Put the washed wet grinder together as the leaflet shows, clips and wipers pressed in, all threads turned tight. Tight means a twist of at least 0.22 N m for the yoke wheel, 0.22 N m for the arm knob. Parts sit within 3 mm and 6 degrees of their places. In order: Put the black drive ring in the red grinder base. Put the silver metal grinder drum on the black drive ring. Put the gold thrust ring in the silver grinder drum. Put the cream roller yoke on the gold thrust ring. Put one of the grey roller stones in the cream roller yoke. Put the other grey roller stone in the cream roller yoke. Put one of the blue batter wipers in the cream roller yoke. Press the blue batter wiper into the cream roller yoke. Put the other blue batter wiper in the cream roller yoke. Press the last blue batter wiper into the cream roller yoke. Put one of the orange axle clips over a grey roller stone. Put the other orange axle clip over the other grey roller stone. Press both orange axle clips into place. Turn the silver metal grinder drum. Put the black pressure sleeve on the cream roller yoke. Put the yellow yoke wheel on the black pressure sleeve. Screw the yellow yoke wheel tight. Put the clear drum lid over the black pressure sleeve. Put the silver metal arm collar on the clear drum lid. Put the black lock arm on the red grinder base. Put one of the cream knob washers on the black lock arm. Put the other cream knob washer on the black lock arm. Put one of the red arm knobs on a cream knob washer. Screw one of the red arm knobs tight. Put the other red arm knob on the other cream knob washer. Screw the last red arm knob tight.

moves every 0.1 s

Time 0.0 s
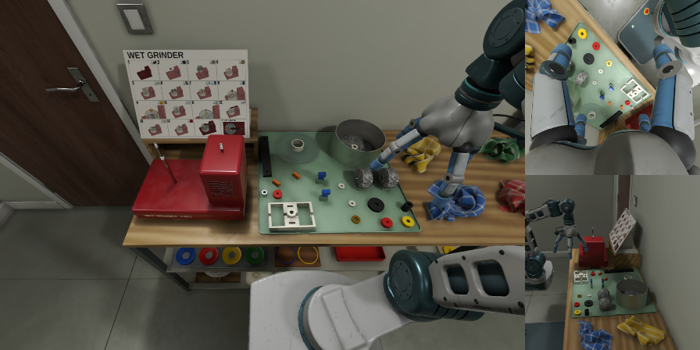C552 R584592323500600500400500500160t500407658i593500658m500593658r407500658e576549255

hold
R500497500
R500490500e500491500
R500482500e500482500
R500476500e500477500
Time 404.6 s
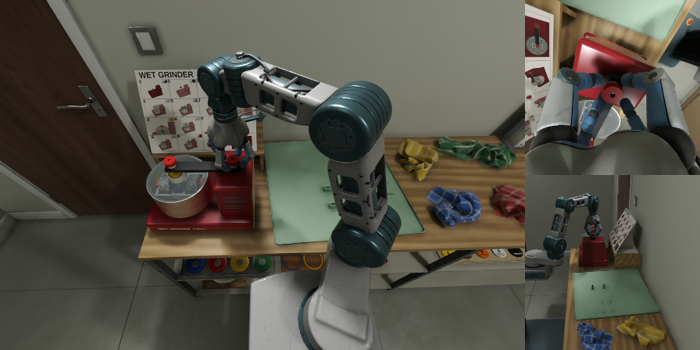C552 R475626358500600500470500405047t500467657i533500657m500533657r467500657e531555313

R500500500500440500500
R500500500500440500500
R500500500500453500500t500511500i490500500m500490500r511500500
R501499500500477500500t500502500i496500499m500496499r504500499
R500500500500496500500t500502500i497500500m500497500r503500500
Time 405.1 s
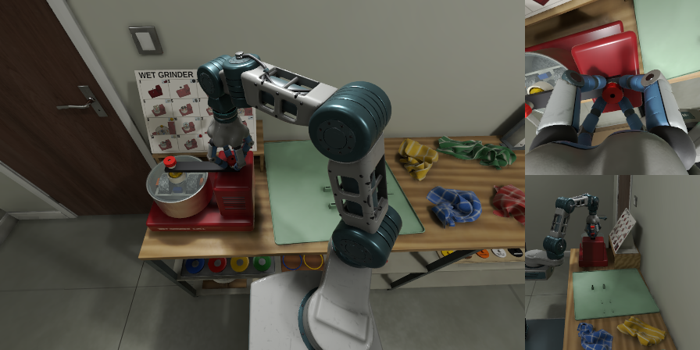C552 R475626358500600500553500415036t500473657i528500657m500528657r473500657e531555313

Rt500504500i496500500m500496500r504500500
R500500500500503500500t500504501i497500501m500497501r503500501
R500500500500503500500t500504500i496500500m500501500r504500500
R500500500500516500500t500502499i496500498m500496498r504500498
R500500500500537500500t500506497i490500495m500489495r510500495
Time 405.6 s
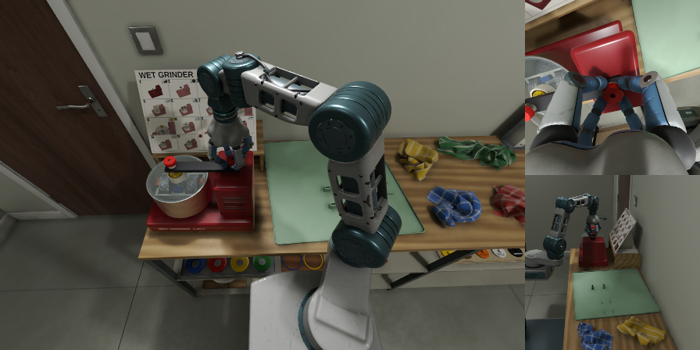C552 R475626358500600500543500410034t500475658i526500658m500527657r474500658e531555313

R500500499500553500500t500510495i484500492m500483492r516500492
R500500500500559500500e501501500
R500499500500560500500i484500493m500484493
R500499500500560500500
R500499500500560500500
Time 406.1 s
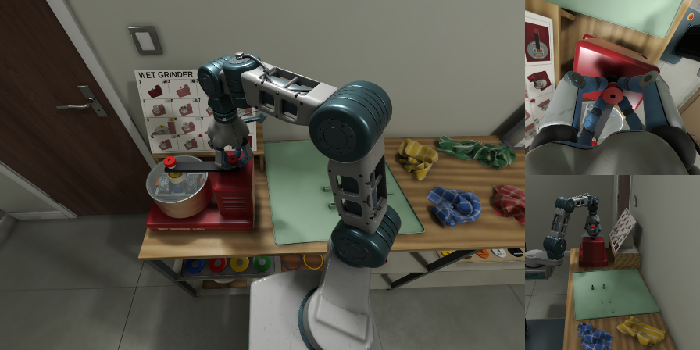C552 R475626358500600500446500416031t500476657i525500657m500525656r475500657e531554313

R500499500500560500500
R500499500500560500500
R499499500500560500500
R499499500500560500500e500502501
R500499500500560500500
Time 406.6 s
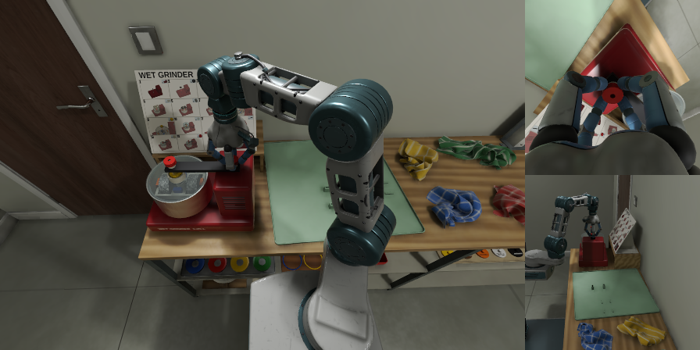C552 R476626358500600500400500509030t500476657i525500657m500525656r475500657e531554313

R500499500500560500500
R499499500500560500500
R500499500500560500500
R500499501500560500500
R500499501500560500500
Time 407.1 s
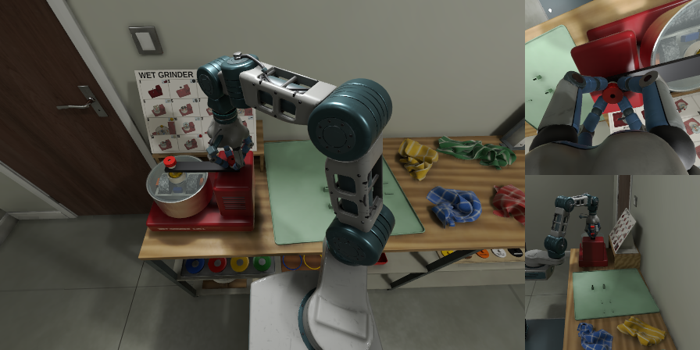C552 R476626358501600500461500592031t500476657i525500657m500525656r475500657e530553313

R500499501500560501500
R500499501501560501500
R500499501500560500500
R500499501500560500500
R500500501500560500500e500501500
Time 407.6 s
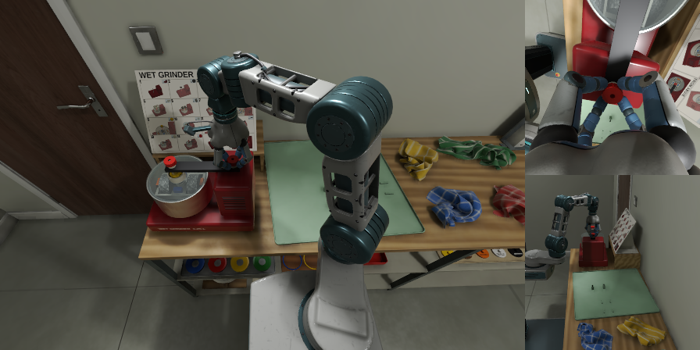C552 R475626358500600500563500578030t500476657i525500657m500525656r475500657e530552312

R500499500500560500500
R500499500500560500500
R500500500500560500500
R501499500501559500500
R501499500500546500500
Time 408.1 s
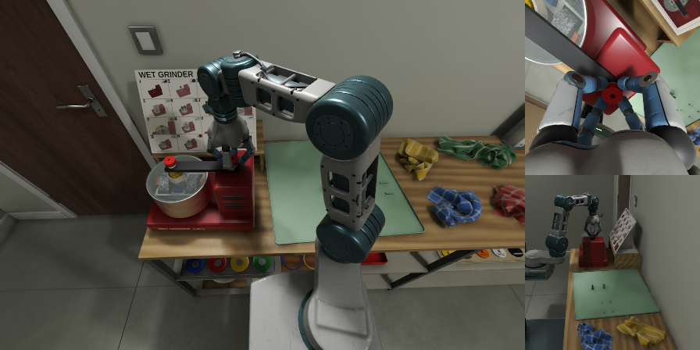C552 R475626358500600500598500482030t500476657i525500657m500525656r475500657e529551311

R500499500500524500500
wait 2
R500499500500500500500
hold
Rt500504498i492500497m500492497r508500497
R501499500500501500500t500499500i501500500m500499500r501500500
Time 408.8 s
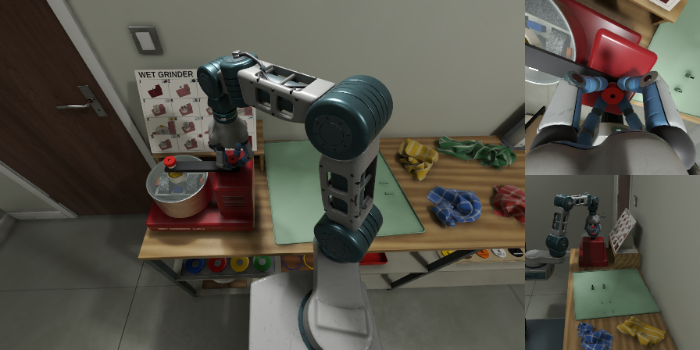C552 R475626358500600500592500461031t500476657i525500657m500526657r475500657e529551311

R501499500500503500500t500498500i502500500m500502500r498500500
R500500500500503500500t500496500i504500500m500504500r496500500
R500500500500489500500t500494500i506500500m500506500r494500500
R500500500500465500500
R500500500500446500500
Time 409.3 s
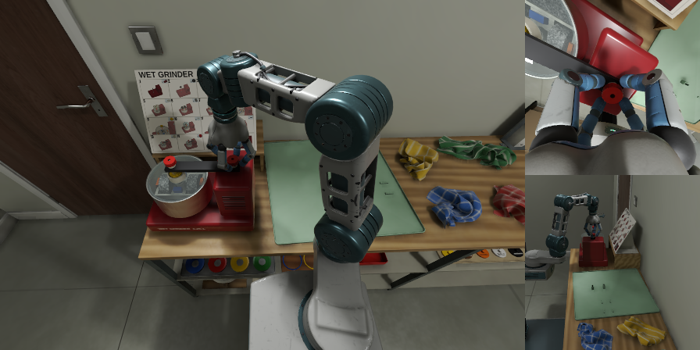C552 R475626358500600500598500479044t500469657i531500657m500531657r469500657e529551311

R500500500500440500500r498500500
R500500500500439500500i501500500
R500500500500439500500t500499500e503503503
R501500500500439500500
R501500500500439500500
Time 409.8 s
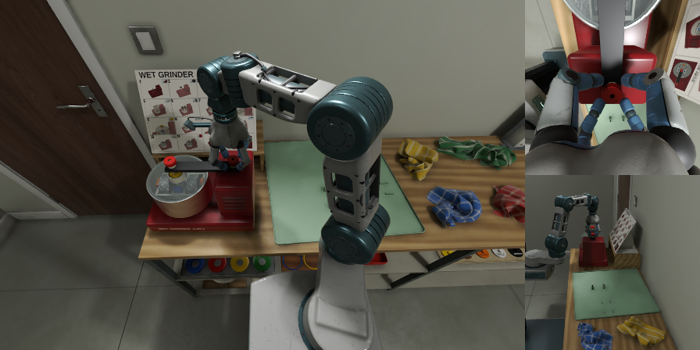C552 R475626358500600500563500577046t500467657i533500657m500533657r467500657e530552312

R500500500500439500500
R499500500500440500500
R500500500500440500500
R500500500500439500500
R500500500500439500500
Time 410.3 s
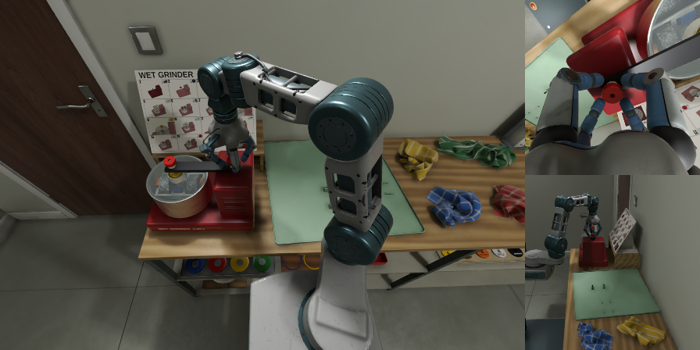C552 R475626358500600500460500592047t500467657i533500657m500533657r467500657e531553312

R500500500500439499500
R500500500500439499500
R500500500500439500500
R500500500500440500500e502504502
R501499500500440500500
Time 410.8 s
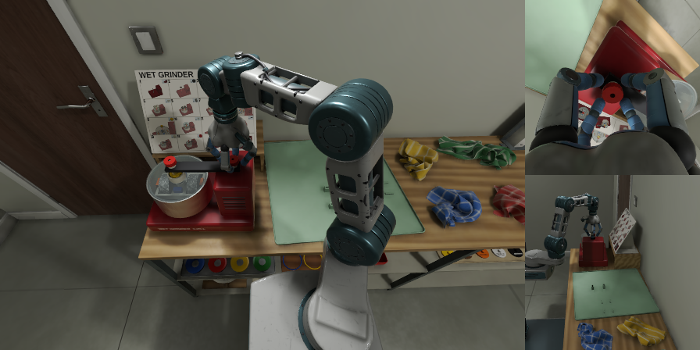C552 R475626358500600500400500506047t500467657i533500657m500533657r467500657e531554313

R501500500500439500500
R499500500500439500500
R499500500500439500500
R500500500500439500500
R501500500500439500500
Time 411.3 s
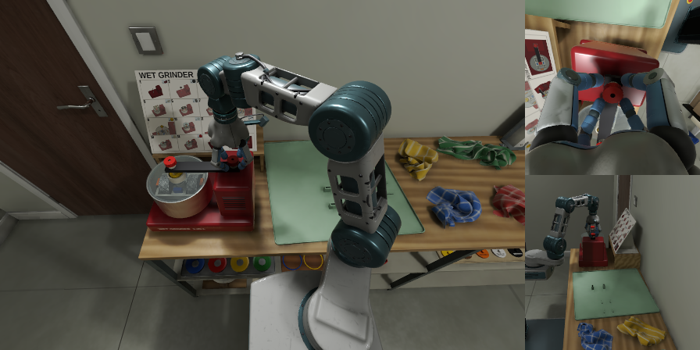C552 R475626358500600500450500413047t500467657i533500657m500533657r467500657e531555313

R500500500501440500500
R500500500501440500500
R500500499500439500500
R500500500500453500500t500511500i490500500m500490500r510500500
R500500500500477500500t500502500i496500499m500496499r504500499
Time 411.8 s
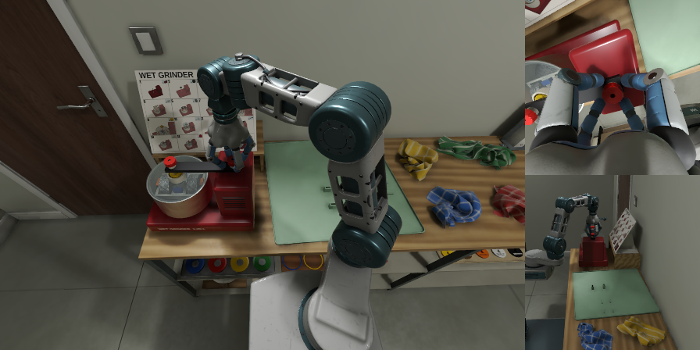C552 R475626358500600500548500413042t500470657i531500657m500531657r469500657e531555313

R500500500500496500500t500502500i497500500m500497500r503500500
R500500500500503500500t500504500i496500500m500496500r504500500
Rt500504501i496500501m500497501r504500501
R500499500500503500500t500504500i496500500m500499500r504500500
R500500500500516500500t500502499i496500498m500496498r504500498
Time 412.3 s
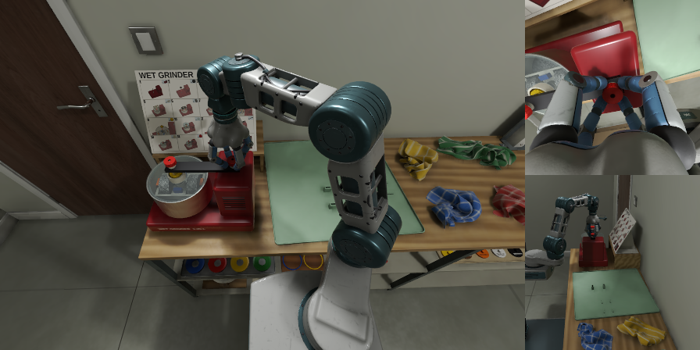C552 R475626358500600500550500413033t500475658i526500658m500526658r474500658e531555313

R500500500500537500500t500506497i490500495m500489495r510500495e501502500
R500500500500553500500t500509495i484500492m500483492r516500492
R500500500500559500500
R500499500500560500500t500509496
R500499500500560500500
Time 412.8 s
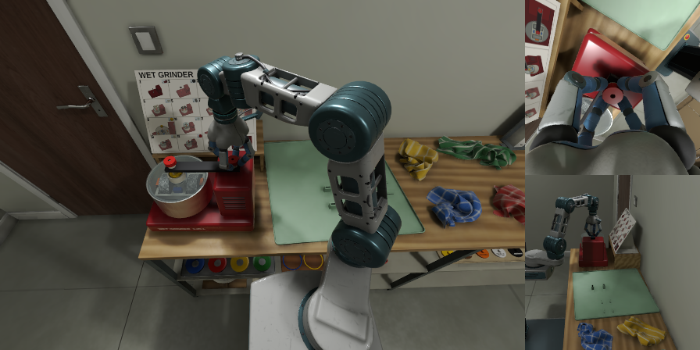C552 R475626358500600500465500406030t500476656i525500657m500525657r476500657e531555313

R500499500500560500500
R500499500500560500500
R500499500500560500500e501501500
R500499500500560500500
R500499500500560500500
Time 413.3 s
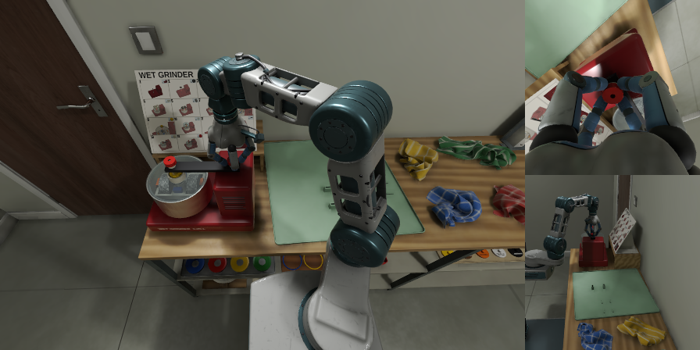C552 R475626358500600500401500487030t500476656i525500657m500525656r476500657e531554313

R500499500500560500500
R500499500500560500500
R500499500500560500500
R500499500500560500500
R500499500500560500500
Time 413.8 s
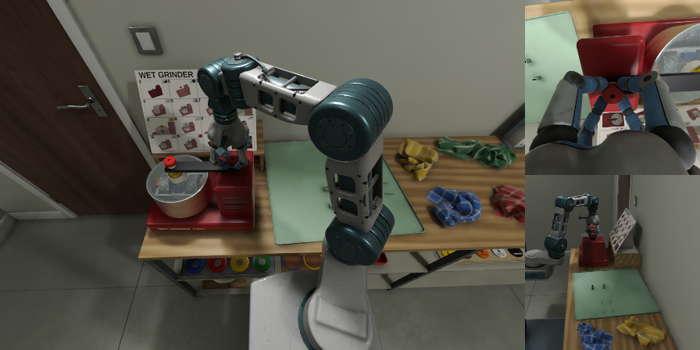C552 R476626358500600500442500582030t500476656i524500657m500525656r476500657e531553312

R500499501500560500500
R500499501500559500500e500501501
R500499501500559500500
R500499500500560501500
R500499500500560500500
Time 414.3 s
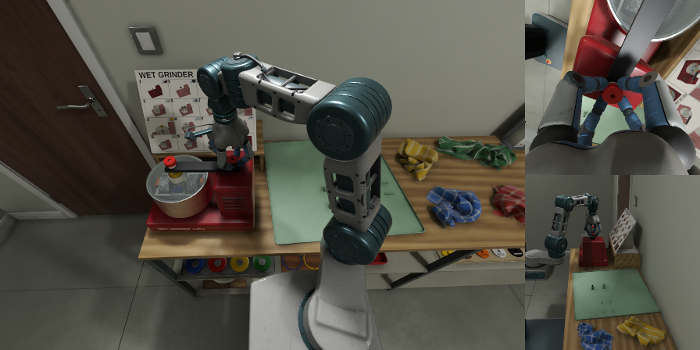C552 R475626358500600500544500590030t500476656i524500657m500525656r476500657e530553312

R500499501500560500500
R500499501500560500500
R500499500501560500500
R500499500501560500500
R500499500500560500500e501500500
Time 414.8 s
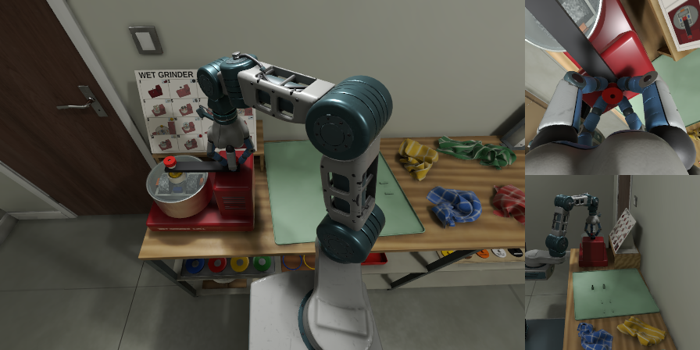C552 R475626358500600500600500503030t500476656i524500657m500525656r476500657e529551311

R500499500500547500500
R501499500500524500500
hold
hold
hold
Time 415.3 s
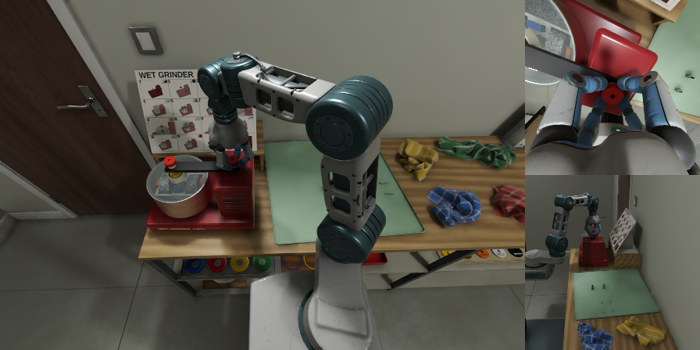C552 R475627358500600500592500461030t500476656i524500657m500525656r476500657e530552311

R500499500500501500500t500504498i492500497m500492497r508500497
R500499500500502500500t500499500i499500500m500499500r499500500
R500499500500503500500t500498500i502500500m500502500r498500500
R500499500500499500500t500496500i504500500m500504500r496500500
R500500500500477500500t500494500i506500500m500506500r494500500
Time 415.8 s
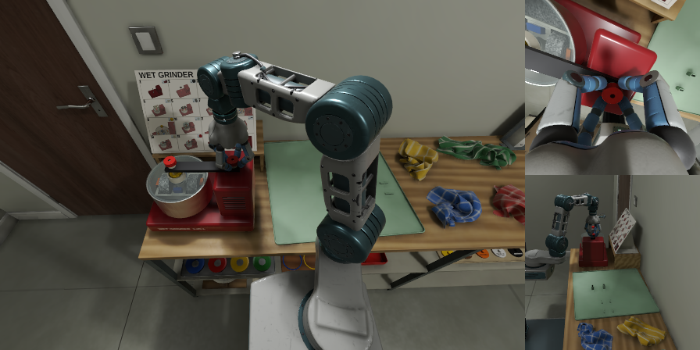C552 R475626358500600500591500460035t500473657i527500657m500527657r473500657e529552311

R500500500500454500500i506500500m500506500r494500500
R501500500500442500500t500496500m500504500
R501500500500439500500t500498500
R500500500500439500500
R499500500500439500500t500500501
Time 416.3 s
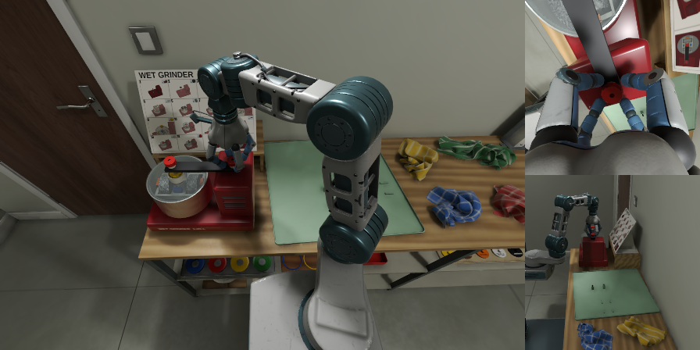C552 R475626358500600500585500553047t500467657i533500657m500533657r467500657e530552312

R500500500500439500500
R501500500500439500500
R500500500500439500500
R499500500500439500500
R500500500500440500500e502505503
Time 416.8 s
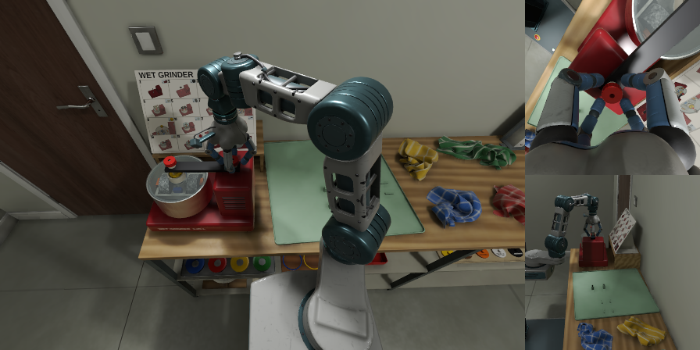C552 R475626358500600500491500600046t500467658i533500657m500533657r467500657e530553312

R501500500500440500500
R501500500500439500500
R499500500500439499500
R499500500500439499500
R500500499500439500500
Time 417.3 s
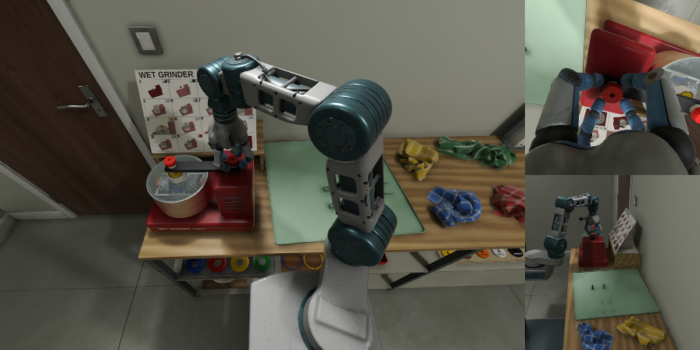C552 R475626358500600500407500538046t500467658i533500657m500533657r467500657e531554313

R501500500500439500500
R500500500500440500500
R500500500500440500500
R500500500500439500500
R500500500500439500500
